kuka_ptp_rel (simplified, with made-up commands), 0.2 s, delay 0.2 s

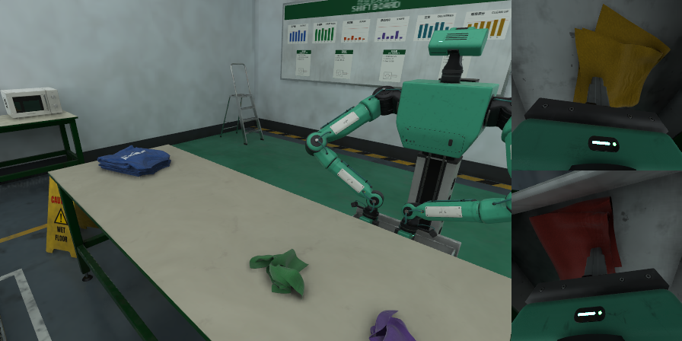R joints 58 30 -122 107 29 -65 16, 379 -138 645, 23 -6 -97, -97 0 -23, 0. L joints 55 19 -118 101 31 -68 18, 375 34 645, 23 0 -97, 97 0 23, 0. Torso joints 686. Base. Camera 1563 297 1459, -67 -64 -37, -69 72 0

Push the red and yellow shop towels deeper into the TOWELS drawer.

R: PTP_REL {A1 -0.69, A2 -0.40, A3 0.06, A4 -0.62, A5 -4.45, A6 -1.63, A7 1.82}
L: PTP_REL {A1 -0.36, A2 -0.20, A3 -0.44, A4 -0.45, A5 -4.56, A6 -1.05, A7 1.64}
L: GRIP(0.3)
